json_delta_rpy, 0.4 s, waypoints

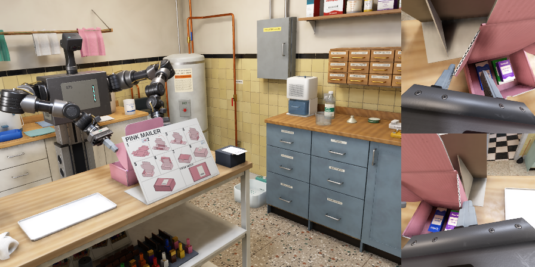R 677 -106 180, 77 28 -57, 34 -94 0, 0. L 679 160 153, 52 -24 -82, -41 -91 0, 60. Base. Camera 2012 -767 643, -72 64 -28, 68 73 -5

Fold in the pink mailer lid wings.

{"right": {"position": {"x": -0.3, "y": 0.2, "z": -0.5}}, "left": {"position": {"x": 1.3, "y": -1.4, "z": -2.0}, "rotation": {"roll": -0.1, "pitch": -0.6, "yaw": 0.0}}, "base": {"forward": -0.2, "left": 0.0, "turn_left": 0.0}}
